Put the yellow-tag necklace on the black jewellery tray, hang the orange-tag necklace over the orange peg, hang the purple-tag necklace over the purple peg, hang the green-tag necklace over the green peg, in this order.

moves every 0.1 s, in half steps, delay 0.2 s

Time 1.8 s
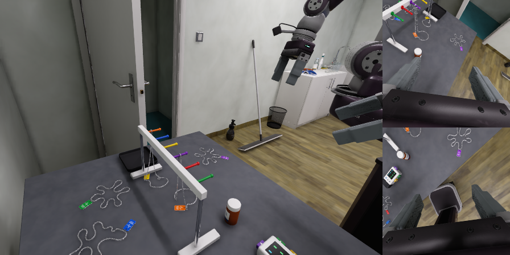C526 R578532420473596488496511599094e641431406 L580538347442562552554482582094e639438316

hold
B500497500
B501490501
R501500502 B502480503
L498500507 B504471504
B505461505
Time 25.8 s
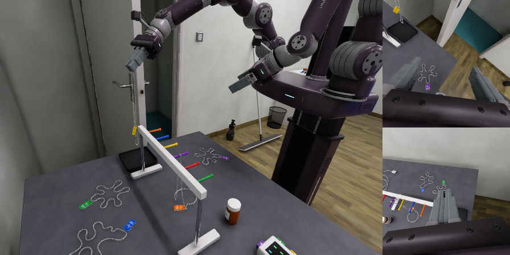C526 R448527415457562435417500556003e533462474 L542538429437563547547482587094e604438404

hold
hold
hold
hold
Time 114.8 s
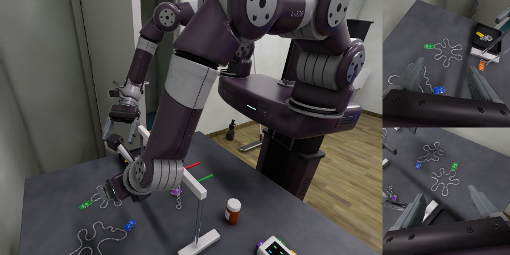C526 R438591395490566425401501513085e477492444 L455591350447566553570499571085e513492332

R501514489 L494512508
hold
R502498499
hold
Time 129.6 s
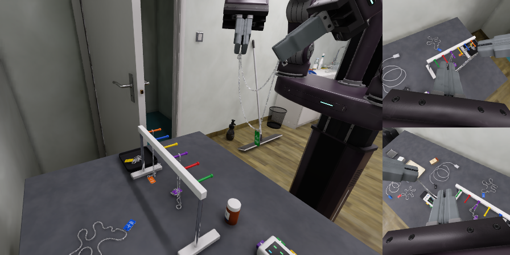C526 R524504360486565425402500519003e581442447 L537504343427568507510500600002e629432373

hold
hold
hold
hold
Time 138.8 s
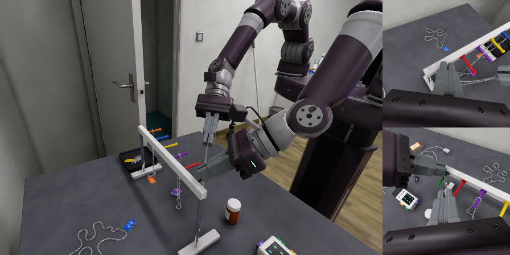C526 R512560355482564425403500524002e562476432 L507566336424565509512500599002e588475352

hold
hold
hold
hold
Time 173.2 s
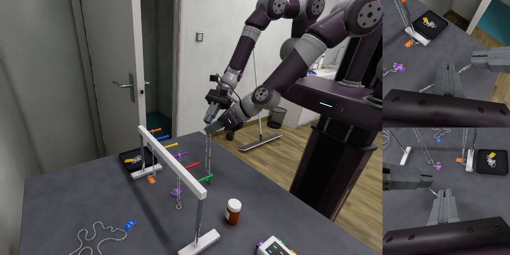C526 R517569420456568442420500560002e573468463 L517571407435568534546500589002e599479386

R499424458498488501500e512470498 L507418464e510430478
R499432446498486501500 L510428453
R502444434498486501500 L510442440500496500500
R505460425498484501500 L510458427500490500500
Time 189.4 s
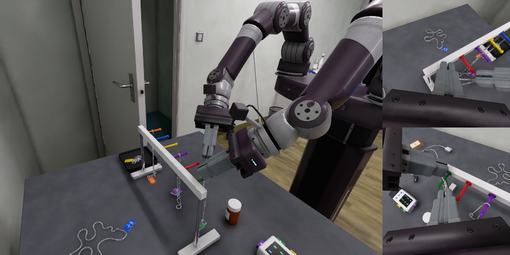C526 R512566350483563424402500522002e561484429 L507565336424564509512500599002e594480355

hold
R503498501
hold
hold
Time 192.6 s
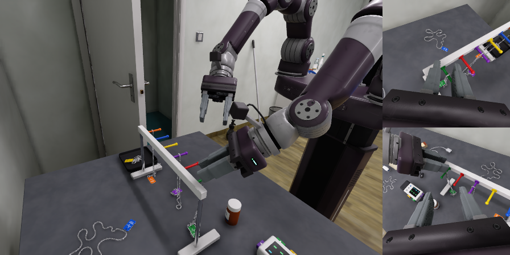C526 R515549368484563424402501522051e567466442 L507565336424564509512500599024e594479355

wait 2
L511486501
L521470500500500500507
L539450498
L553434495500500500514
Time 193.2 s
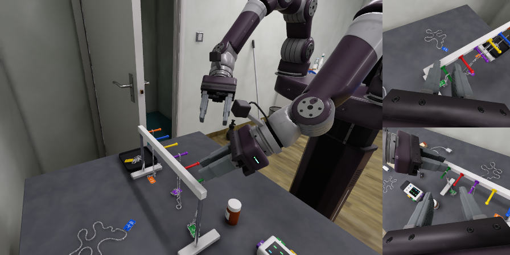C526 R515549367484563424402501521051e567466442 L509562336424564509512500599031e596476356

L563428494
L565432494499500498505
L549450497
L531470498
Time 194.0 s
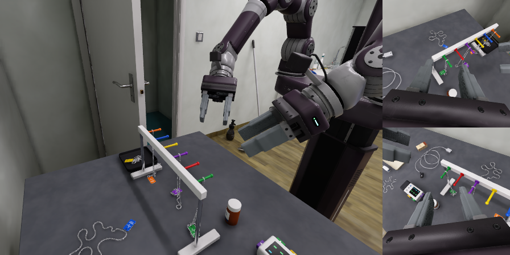C526 R515549368484563424402501522051e567466442 L526544334424565508511500599050e610459358

L503498503
hold
hold
hold
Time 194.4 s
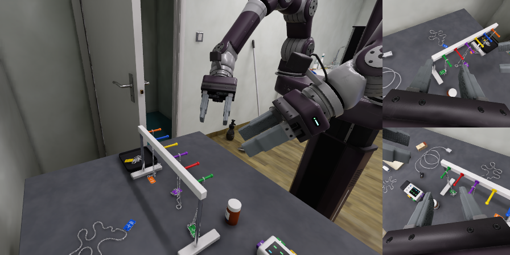C526 R516549368484563424402501522051e567466442 L526544334424565509512500599050e610459358

hold
hold
hold
hold
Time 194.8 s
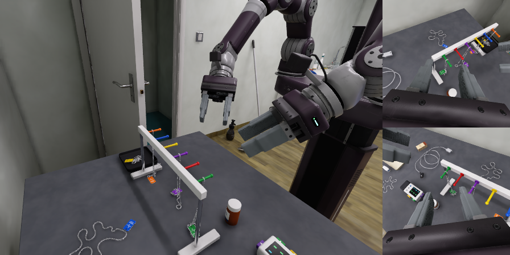C526 R515549367484563424402501522051e567466442 L526544334424565509512500599050e610459358

hold
hold
hold
hold
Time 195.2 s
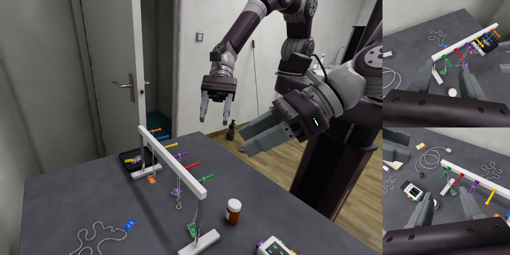C526 R516549368484563424402501522051e567466442 L526544334424565509512500599050e610459358

done
